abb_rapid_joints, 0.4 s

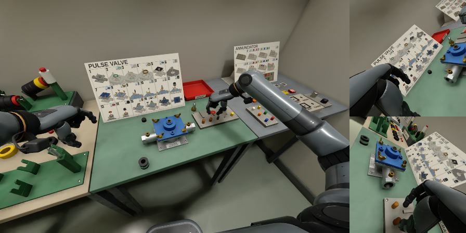R joints 28 65 -17 104 93 -74 -34, 570 -278 96, 1 1 -100, 45 89 1, 14, tips 16 25 124, 25 68 125, 6 44 75, -13 40 66. L joints 69 133 -65 142 -81 33 -158, 418 242 220, 19 -5 -98, -95 23 -19, 46, tips 17 -4 124, 27 -89 125, 6 -44 75, -13 -40 66. Torso joints 627. Base. Head -8 45. Camera 130 -12 535, 70 -10 -71, -14 -99 0
T_ROB_R: MoveAbsJ [28.5,64.7,-17.4,103.7,92.6,-73.9,-33.9], vmax, fine, tool0;
T_ROB_R: g_MoveTo 14.0;
T_ROB_R: Set_thumb [16.3,25.3,123.5];
T_ROB_R: Set_index [25.4,67.7,124.7];
T_ROB_R: Set_middle [5.6,44.0,74.7];
T_ROB_R: Set_ring [-13.1,40.5,66.3];
T_ROB_L: MoveAbsJ [68.8,133.1,-64.5,141.6,-80.8,32.6,-157.6], vmax, fine, tool0;
T_ROB_L: g_MoveTo 46.2;
T_ROB_L: Set_thumb [17.0,-3.6,123.7];
T_ROB_L: Set_index [27.4,-88.8,125.2];
T_ROB_L: Set_middle [5.6,-43.9,74.8];
T_ROB_L: Set_ring [-13.1,-40.4,66.3];
Set_torso [627.3];
Set_base [0.0,0.0,0.0];
Set_head [-7.9,45.0];

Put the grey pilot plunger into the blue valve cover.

T_ROB_R: MoveAbsJ [25.0,66.2,-16.0,99.9,88.0,-68.6,-28.9], vmax, fine, tool0;
T_ROB_R: g_MoveTo 14.4;
T_ROB_R: Set_thumb [16.3,24.9,123.6];
T_ROB_R: Set_index [25.1,67.9,124.8];
T_ROB_R: Set_middle [5.6,44.0,74.8];
T_ROB_R: Set_ring [-13.2,40.5,66.5];
T_ROB_L: MoveAbsJ [68.9,133.2,-65.4,141.6,-79.8,31.8,-159.1], vmax, fine, tool0;
T_ROB_L: g_MoveTo 46.3;
T_ROB_L: Set_thumb [17.3,-3.4,123.7];
T_ROB_L: Set_index [27.7,-88.9,125.2];
T_ROB_L: Set_middle [5.6,-43.9,74.9];
T_ROB_L: Set_ring [-13.3,-40.3,65.8];
Set_head [-8.0,45.0];
